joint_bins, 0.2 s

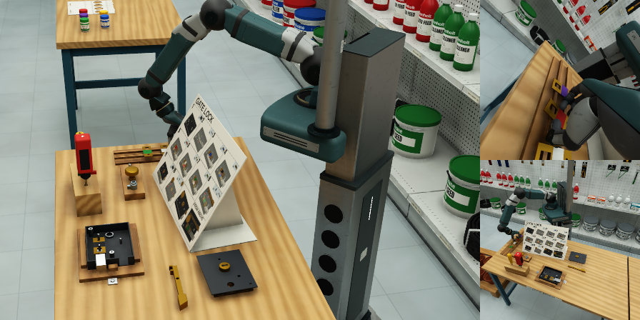R joints -16 64 83 72 163, 477 118 12, -9 16 -98, -87 -50 0, 12, tips 17 27 107, 18 65 108, 6 44 69. Torso joints 695. Base. Camera -788 1656 1080, 49 -73 -48, -82 -57 3

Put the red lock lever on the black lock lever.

128 128 128 128 128 0 128 128 128 128 128 128 128 128 126 128 128 128 128
